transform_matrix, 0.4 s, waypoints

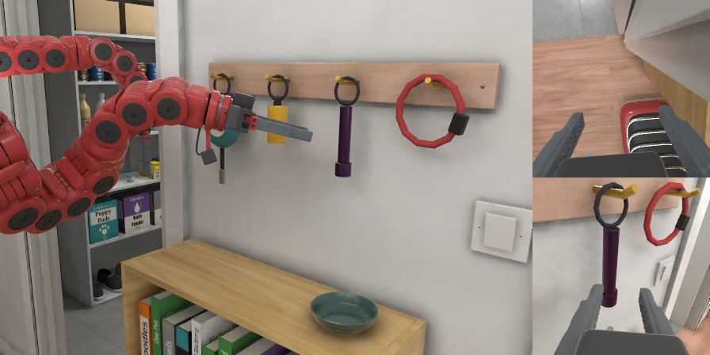R 588 -436 331, 69 -68 -24, -70 -71 -1, 38. L 654 170 168, 0 0 -100, 0 -100 0, 80. Camera -94 -927 439, 75 63 -22, 65 -76 2
right matrix: 0.162 -0.704 0.692 0.588 -0.175 -0.711 -0.682 -0.436 0.971 -0.010 -0.238 0.331; gripper: 0.038
left matrix: 1.000 0.000 -0.003 0.654 0.000 -1.000 -0.001 0.170 -0.003 0.001 -1.000 0.168; gripper: 0.080

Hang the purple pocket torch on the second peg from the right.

right matrix: 0.165 -0.708 0.686 0.588 -0.171 -0.706 -0.687 -0.436 0.971 -0.004 -0.238 0.329
left matrix: 1.000 0.000 -0.001 0.655 0.000 -1.000 -0.001 0.169 -0.001 0.001 -1.000 0.167
